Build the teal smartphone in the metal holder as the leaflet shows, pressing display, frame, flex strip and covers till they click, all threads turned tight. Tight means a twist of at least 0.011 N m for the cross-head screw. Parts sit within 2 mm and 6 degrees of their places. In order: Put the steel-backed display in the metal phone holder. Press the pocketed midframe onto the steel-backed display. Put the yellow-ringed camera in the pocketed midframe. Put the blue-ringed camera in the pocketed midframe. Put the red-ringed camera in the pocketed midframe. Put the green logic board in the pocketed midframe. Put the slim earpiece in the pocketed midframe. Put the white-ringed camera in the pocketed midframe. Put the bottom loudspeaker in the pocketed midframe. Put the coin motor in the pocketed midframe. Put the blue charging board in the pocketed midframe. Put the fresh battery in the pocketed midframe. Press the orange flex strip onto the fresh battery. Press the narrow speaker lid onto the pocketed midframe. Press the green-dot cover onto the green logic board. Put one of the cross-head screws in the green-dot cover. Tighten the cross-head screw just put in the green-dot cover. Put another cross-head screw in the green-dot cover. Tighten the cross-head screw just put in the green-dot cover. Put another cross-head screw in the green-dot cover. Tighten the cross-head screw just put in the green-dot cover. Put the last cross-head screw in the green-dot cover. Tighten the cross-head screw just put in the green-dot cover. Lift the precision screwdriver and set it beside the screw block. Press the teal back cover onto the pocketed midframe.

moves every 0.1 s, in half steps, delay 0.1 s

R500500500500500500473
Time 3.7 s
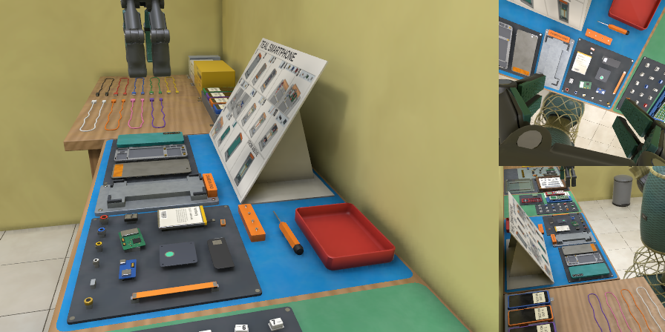C523 R463526390500600499531499405112e419450281

R496512515
R489532536
R482554561500502500500
R477570579e526504575
R475580589500502500500e531508587
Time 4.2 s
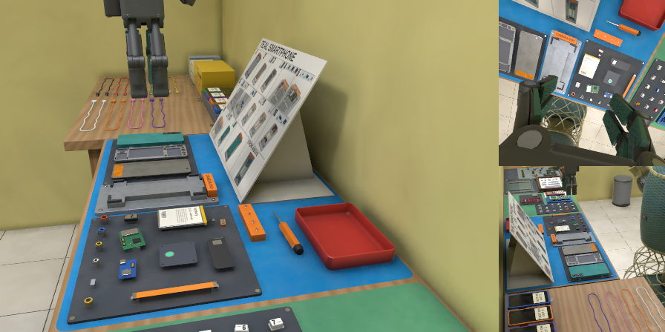C523 R461535400500600499530499405085e420449288

R474584592502504501500e527510594
R472582594e524512599
R472582594502504499500e523518601
R473584594e520522604
R473584594502502501500e518528606
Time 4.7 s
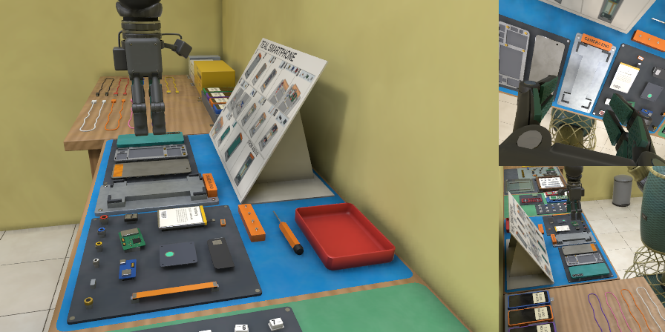C523 R453557425500600499527499404085e427453314

R474580592502504501500e515530603
R476578587e512532598
R480568569e508530581
R486554546e506526555
R493532525e505516528
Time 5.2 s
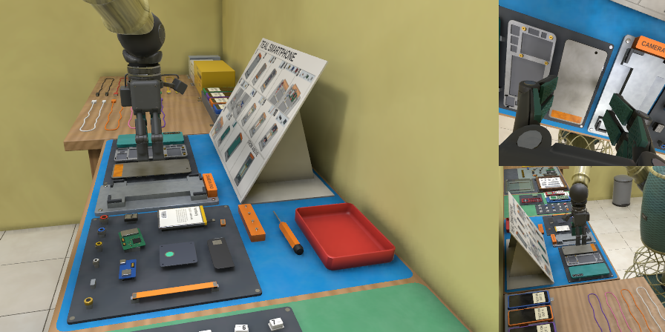C523 R447578446499600499525499403085e431461342

Re502506509
hold
hold
R500502500
R500518500501500498500
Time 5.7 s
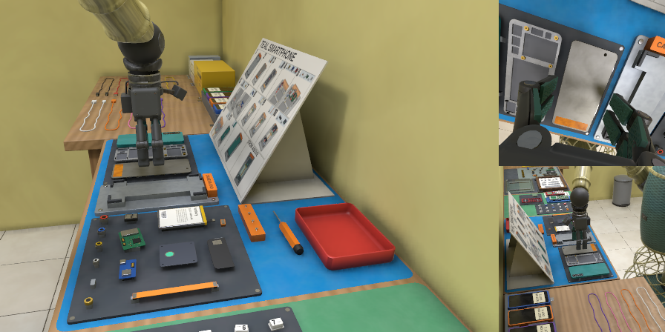C523 R447581448500600500525500403085e431463345

R500530500
R499526502
R500514500
R500508500e505504503
R500508500e505506503
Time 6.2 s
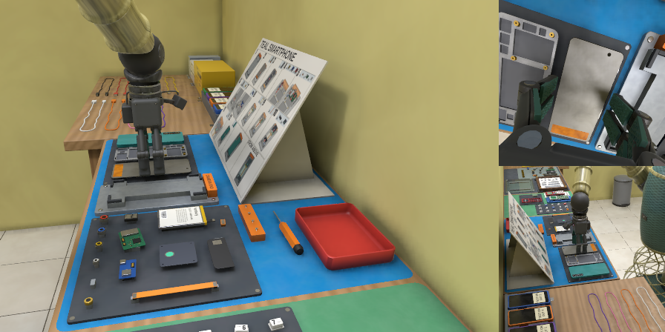C523 R447586448500600500525500403085e432464348

R502510501e503504503
R500508500e501504502
Re499500502
hold
hold
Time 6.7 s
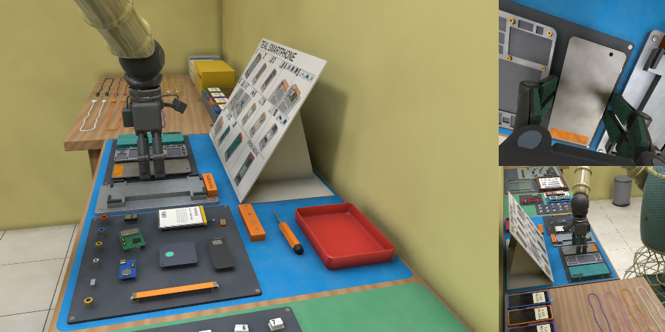C523 R447588448500600500525500403085e433465348

R500500500500502500486
hold
hold
hold
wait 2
R500490500
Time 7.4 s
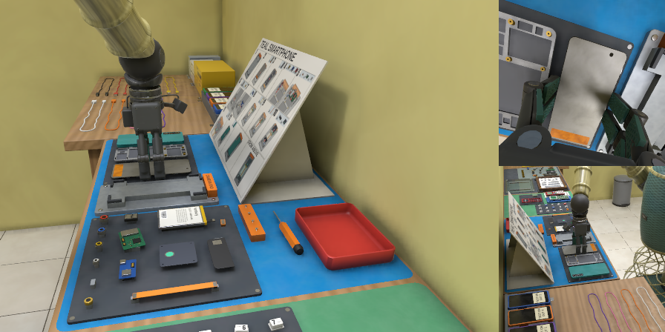C523 R447588448500600500524500403079e432465348

R501478498
R503466488e497488479
R508462475e499486463
R518474445e505486441
R527488418e510486422
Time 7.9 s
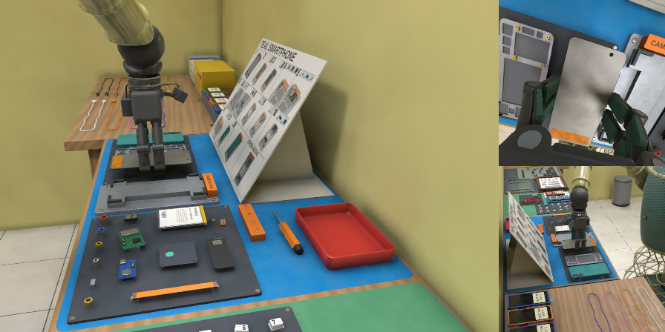C523 R448581444501600500524500403079e432462344

R532496407e512490414
R531502411499500502500
R522512431
R516518455500500500500
R507518479
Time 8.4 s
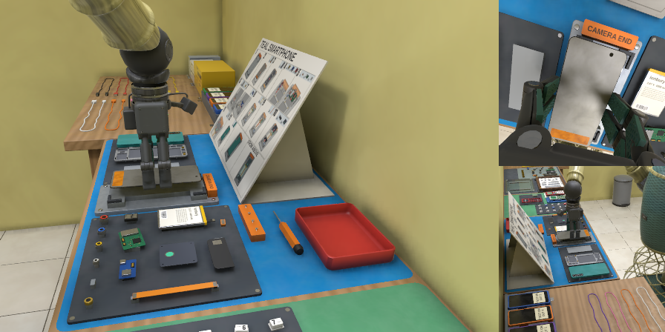C523 R456582423500600501524501403079e434460323

R502514494
R499508502
hold
hold
R498500499
hold
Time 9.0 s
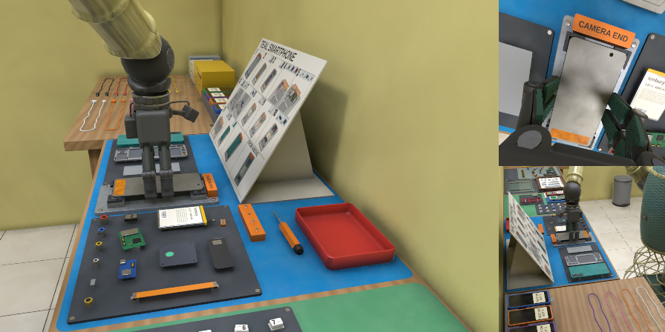C523 R456584421500600501524501403079e435461322

hold
hold
R500502500
hold
R498504499
R498506499
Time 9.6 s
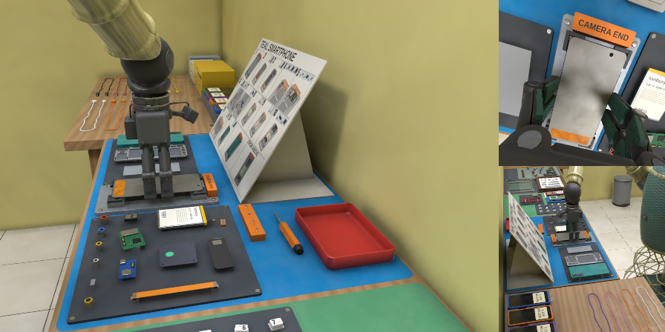C523 R456585421500600501524501403079e435461322

R500506500
R500504500
R500502500
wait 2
R500508500
R500514500e508508502
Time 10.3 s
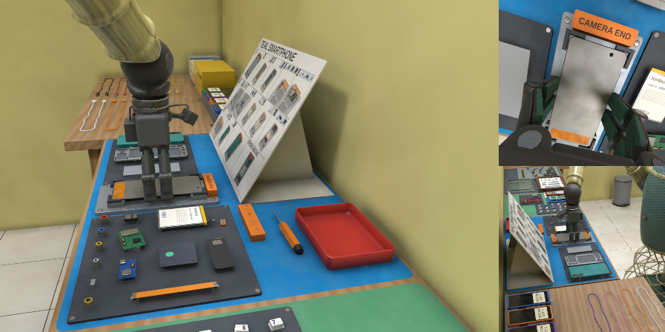C523 R456586421500600501524501403079e435461323

R500520500e509510504
R500526500e508510508
Re506508510
hold
R500514500
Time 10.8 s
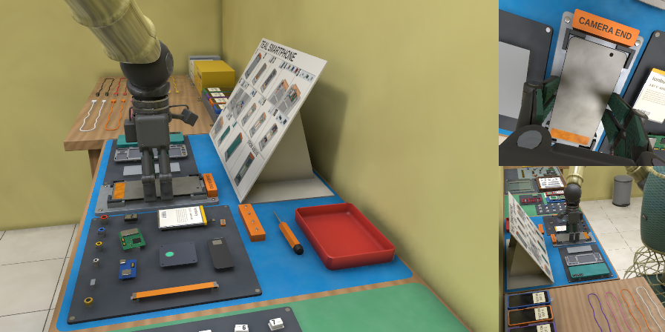C523 R456586421500600501524501403079e436461323

R500504500
R500500500
R500498500
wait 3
R500498500500500500510
R500498500500500500505
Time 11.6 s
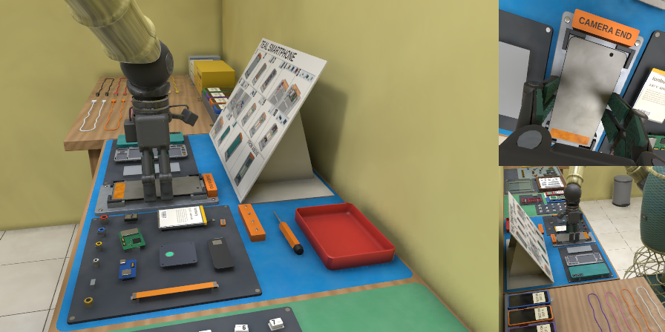C523 R456586421500600501524501403079e435461323

hold
hold
R500494500
R500488500
R496478507e497496497
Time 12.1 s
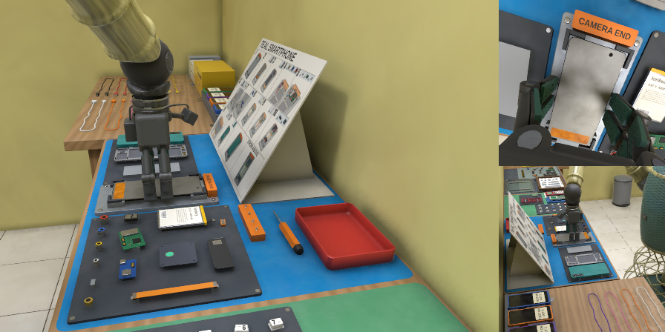C523 R456585421500600501524501403084e435461323

R492470525e494496507
R485474550e493498533
R476488576e494504564
R471498596e492510585
R469502604e491516591
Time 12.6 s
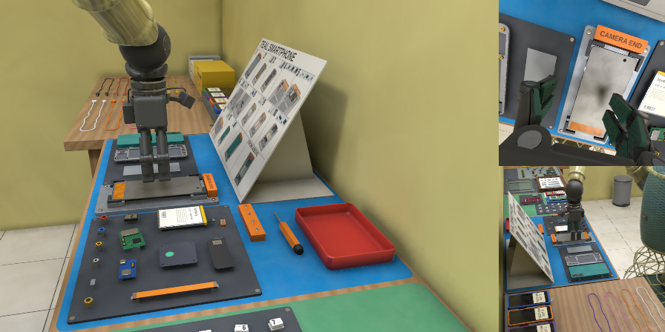C523 R453580431500600501524501403084e434460329

R469500605500500500500e489520592
R469500605e487522592
R468500601e486522585
R472500594500498500500e486524579
R477504575e488522563
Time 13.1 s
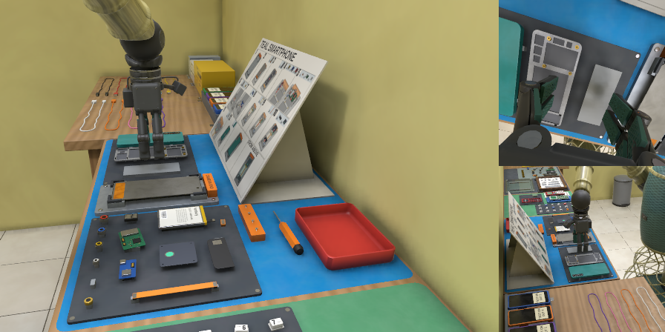C523 R444580459500600500524500403084e430465354

R485514550e493520544
R493514527e498512524
R497508510
hold
hold
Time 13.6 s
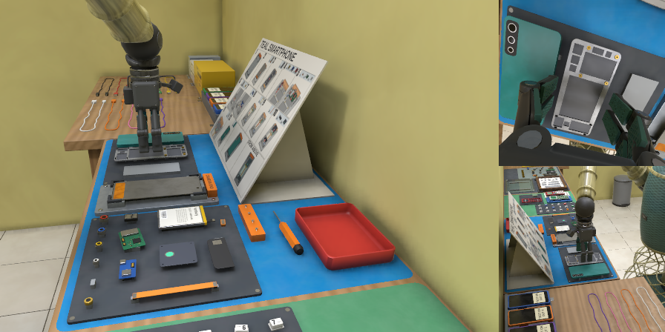C523 R441582472500600500525500403084e428470365

hold
R501512498
R501522498
R500522500
R500514500
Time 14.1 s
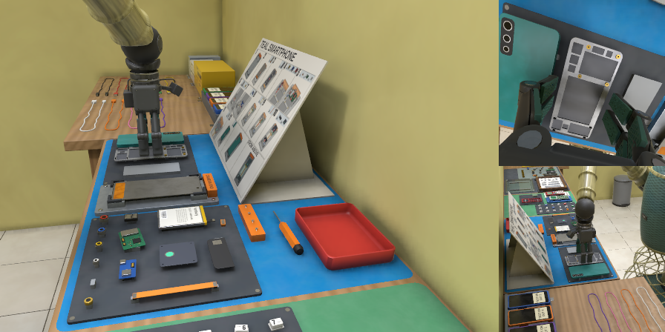C523 R441585471500600500525500403084e429470366

R500508500
R500506500
hold
hold
R498500499498502499487
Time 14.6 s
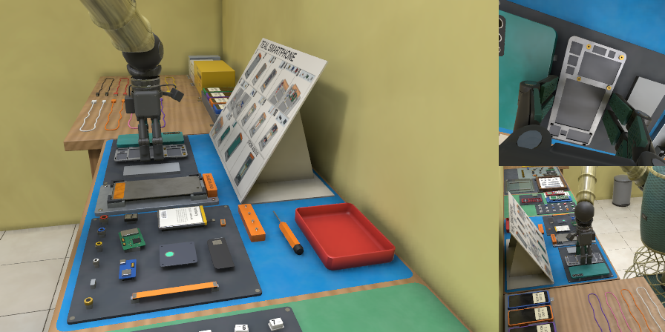C523 R441587471500600500525500403084e429471367

hold
R499500502500500500500
hold
hold
hold
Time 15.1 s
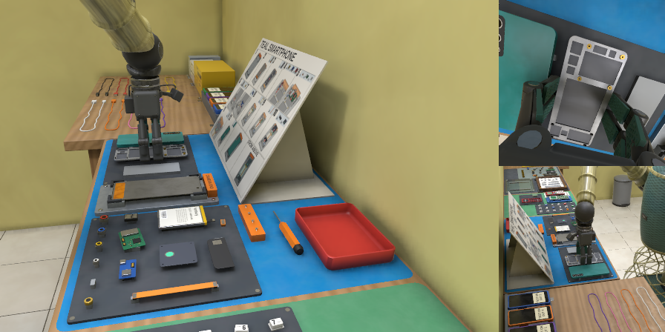C523 R441587471500600500524500403079e429471367

R500490500
R501478498
R503466488e500486477
R507460475e503480464
R516472444e508474444
R524488415500500500500e513474425
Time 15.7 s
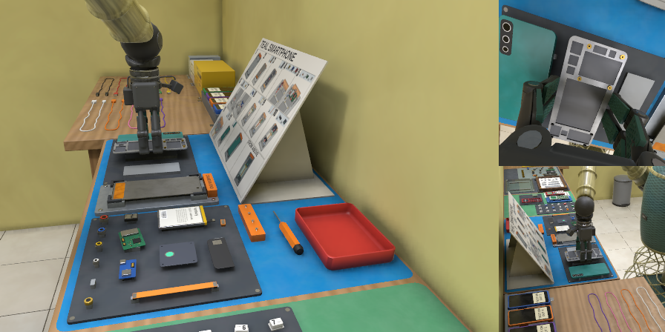C523 R442581469500600500524500403079e428468363

R530498400e517476411
R531498396e517478409
R531498396500500500500e515480409
R531500396e511484408
R530500400
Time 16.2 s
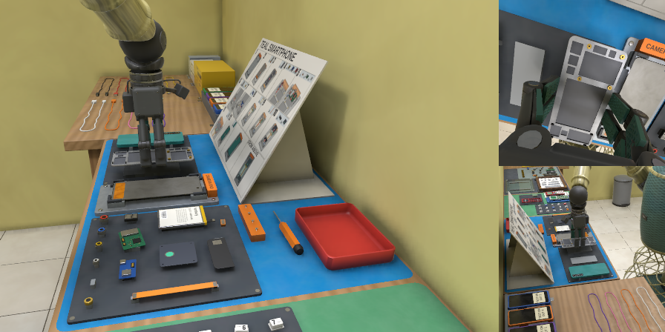C523 R449579443500600501524501403079e433462340

R526500408499500502500
R518510430
R514520454e509504465
R507520479e509506488
R502514494e504504501
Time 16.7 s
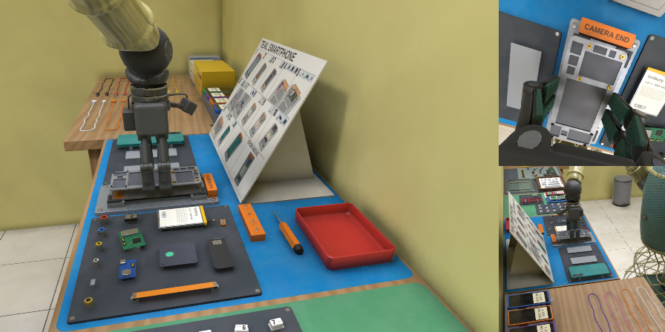C523 R456582422499600502525502403079e435460321

Re501502504
R499502502
hold
hold
R498500501
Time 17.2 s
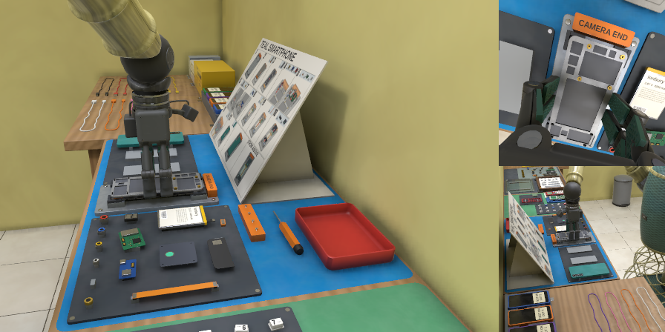C523 R456584421499600501524501403079e435461321

R498504501
hold
R500504500
hold
R500502500
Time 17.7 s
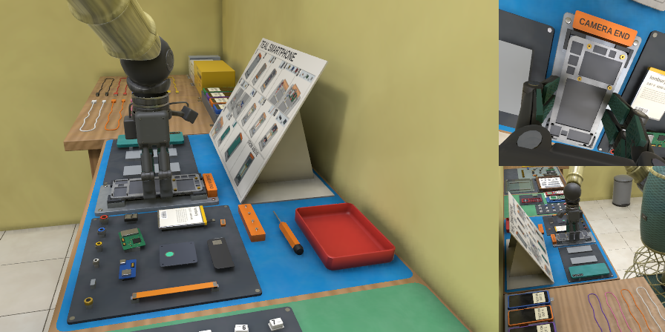C523 R456585421499600501524501403079e436461322

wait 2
R500510500
R500518500
R500526500500500500500
R500532500
R500530500
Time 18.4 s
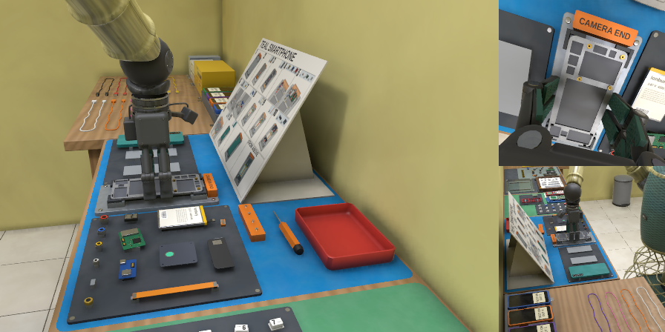C523 R456585421500600502524502403080e436461322

R500526500
R500514500
R500502500
R500496500e504504493
R500494500
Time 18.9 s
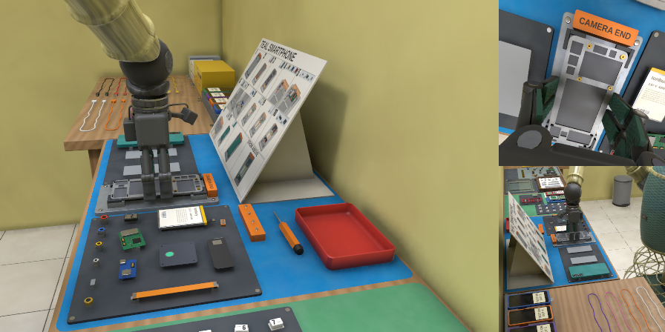C523 R456585421500600502524501403079e435461323

hold
hold
hold
R500498500500500500500
hold
hold
hold
R500500500
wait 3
R500500500500500500510
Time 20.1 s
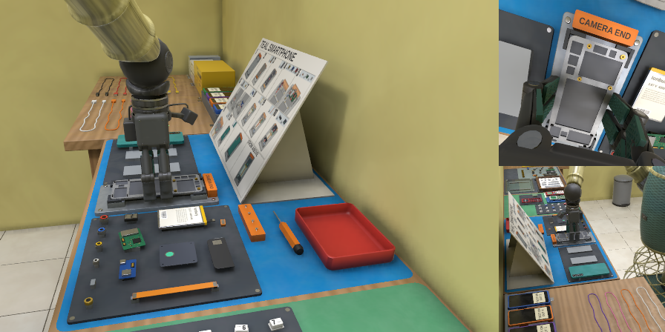C523 R456585421500600502524501403079e435461322

R500500500500500500504
hold
hold
R500496500
R500486500
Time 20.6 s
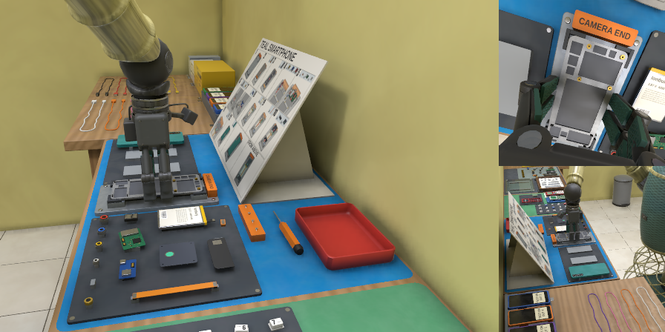C523 R456585421500600502524501403084e435461322

R499476498500500500460
R496464484501500498460
R493460463501500496460
R490472427502500492468e471470428
R485490397501500490500e463466412
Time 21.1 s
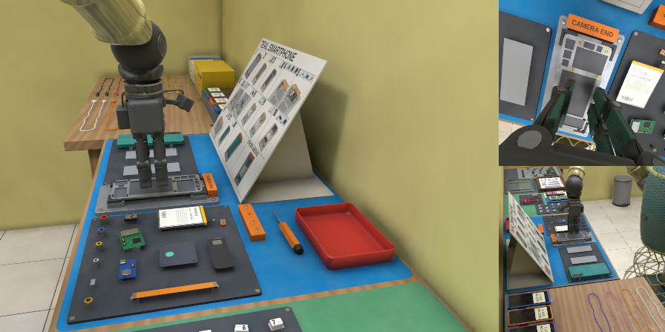C523 R455578415502600502524502403029e432457317

R485498381501500488500e452464407
R483498382502500486500e443464409
R482500386502500486500e444470413
R485502397501500490500e450478423
R489508425500500494500e468488446
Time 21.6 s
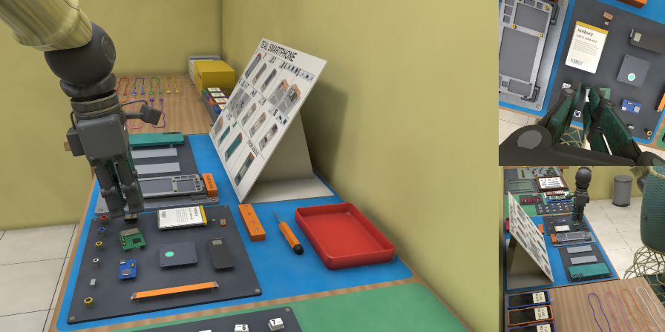C523 R451577384515599505525501403016e419448292

R494514453e484496473
R497510479e494498492
R499502496498500499500e498500499
Re501500504
hold
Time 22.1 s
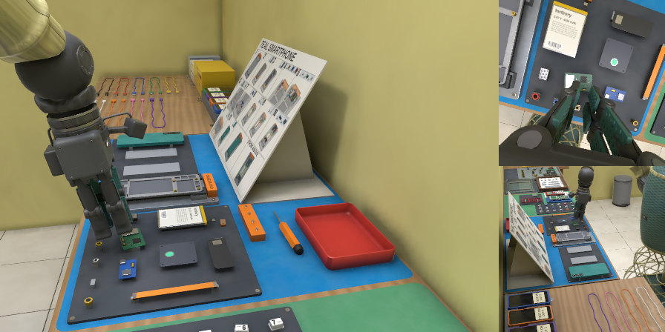C523 R450579375517598505525501403016e414446283

R500504500
R496514501498494499500
R491522502498490499500
R491524502500492500500
R496520499e509506506
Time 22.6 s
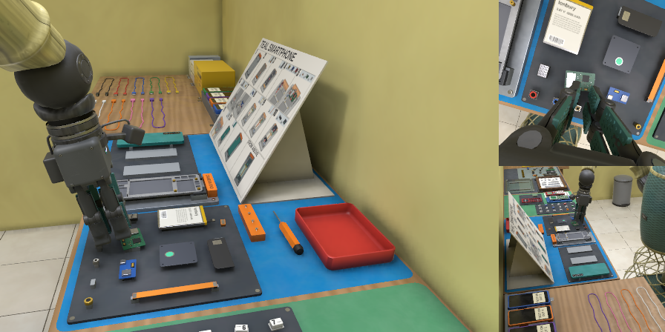C523 R449582375517598505529500404016e415446285

Re505504503
R500502500
R499498502500500500492
hold
R500500500
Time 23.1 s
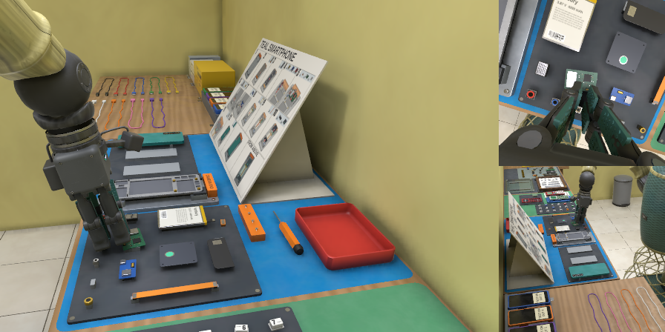C523 R448584375517598505530500405009e416447286

hold
hold
R500500500501500498497
hold
hold
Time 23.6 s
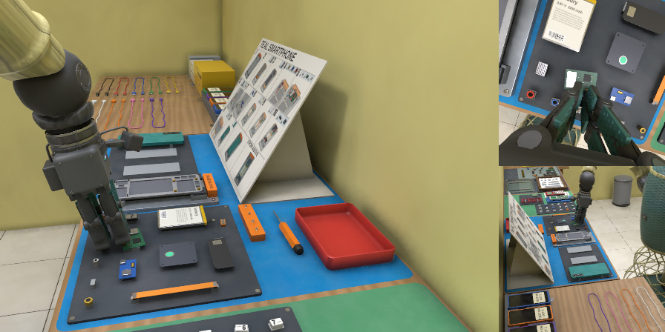C523 R448584375517598505530500405009e416447286

R500498500
R500490500
R499480504e497502487
R505466514e497502489
R511460530e497498503
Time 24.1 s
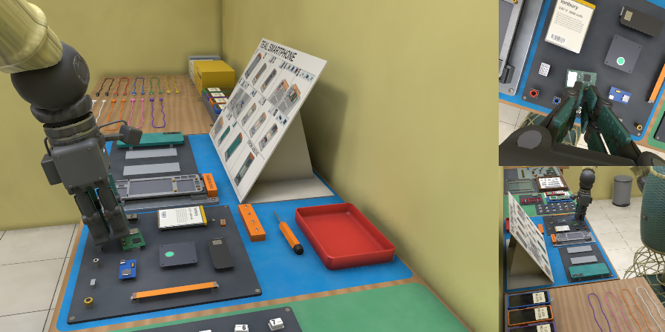C523 R448581376517598505530500405009e415447285

R521470563500502500500e514500543
R533488595e532506583
R539500611499504502500e538512601
R539502613500504500500e535518602
R539500611501504498500e532520599
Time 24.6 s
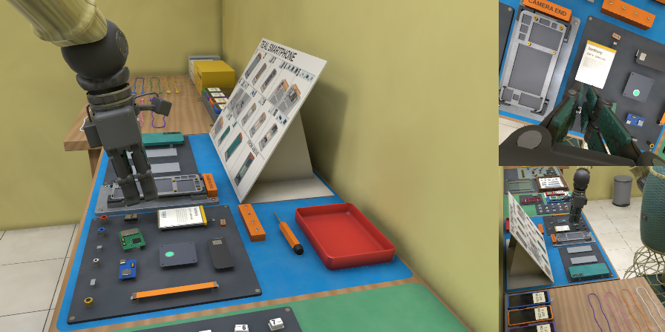C523 R456576398517599504528500404009e420447299

R541500612e531524597
R539500611502502499500e528526592
R535502604502502499500e525528585
R529510580e519526569
R519518554e514524551
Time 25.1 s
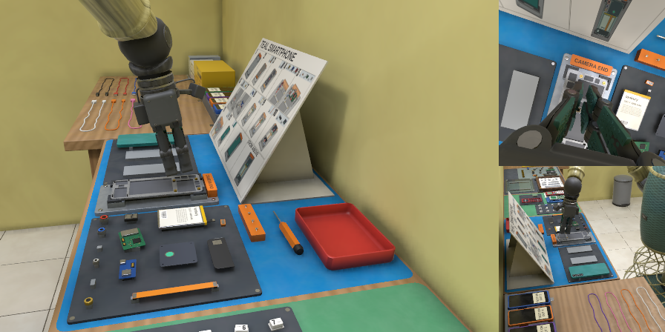C523 R466577427517598504525499403009e428454325

R510520525e509514527
R502514507e505506512
R501506498
hold
R500500500500502500500
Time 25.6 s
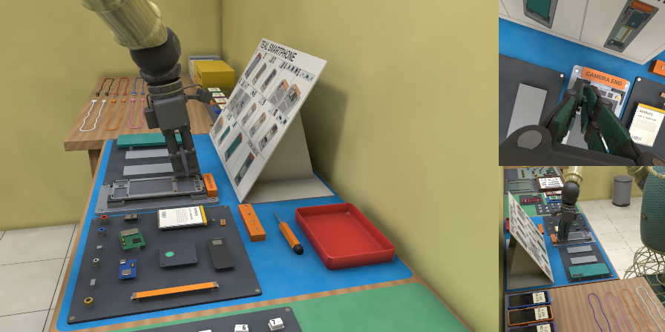C523 R468580431518598504525500403009e431458332

hold
hold
R500502500
R500504500
R500504500
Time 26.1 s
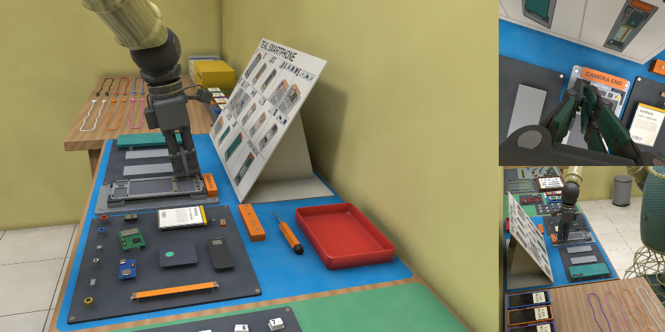C523 R468581431518598504524500403009e431458333

R500504500
R500504500
R500504500
hold
hold
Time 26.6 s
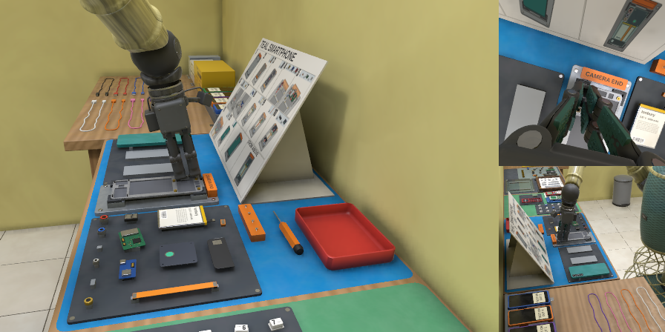C523 R468582431517598504524500403009e431458333

R500502500500500500505
hold
hold
hold
R500498500
R500490500
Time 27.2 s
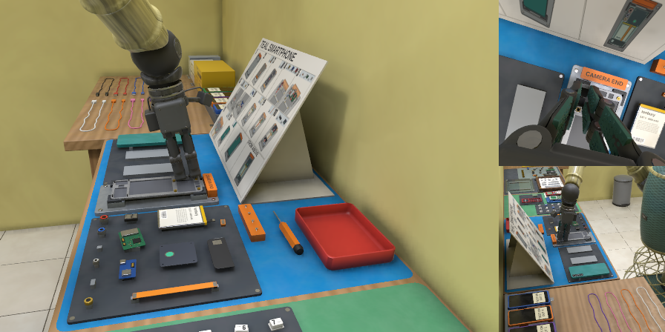C523 R468582431517598504524500403014e431458333

R495480488500500500504
R484474467
R470478439e478472441
R458488408e473466423
R450498390500502500500e467464413
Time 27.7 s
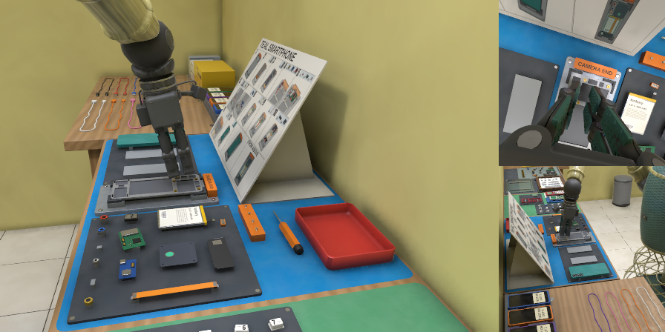C523 R465577424517598504524500403018e428454325

R445500385e461466409
R447500387e460472409
R450500390498502501500e459476411
R458504408e467482429
R469512436e481490456
